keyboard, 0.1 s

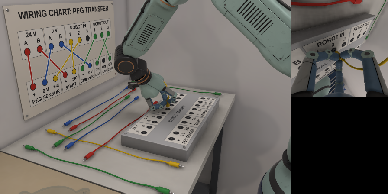R 78 369 910, 56 73 39, 66 -68 33, 7, tips 0 -9 130, 12 4 132, -12 6 133. Base. Camera 436, 0 36 93, 100 1 0

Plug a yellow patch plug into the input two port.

> f1 j1 x7 index 1 -1 1
